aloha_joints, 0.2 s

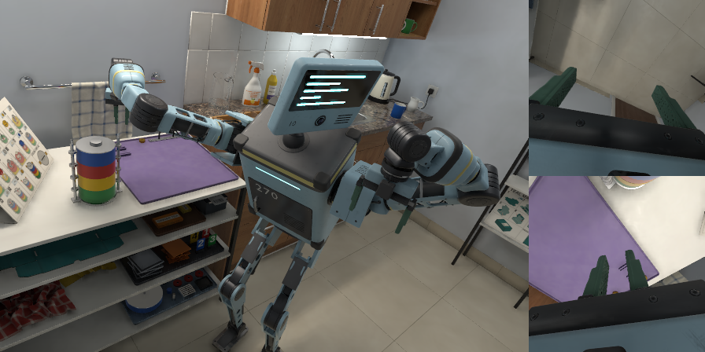R joints 138 22 75 95 -108 -96 13, 220 -681 256, 1 0 -100, 73 -68 1, 26. L joints 30 123 40 113 -41 108 -137, 305 341 426, 0 0 -100, 0 100 0, 110. Torso joints 387. Base. Camera 1134 427 921, -78 -38 -50, -53 82 20
[0.531, 2.143, 0.700, 1.968, -0.709, 1.891, -2.392, 1.00, 2.404, 0.383, 1.309, 1.655, -1.888, -1.674, 0.223, 0.23, 0.387, 0.000, 0.000, 0.000]

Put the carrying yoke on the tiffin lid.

[0.531, 2.144, 0.701, 1.967, -0.709, 1.892, -2.392, 1.00, 2.398, 0.493, 1.310, 1.656, -1.867, -1.643, 0.260, 0.23, 0.387, 0.000, 0.000, 0.000]
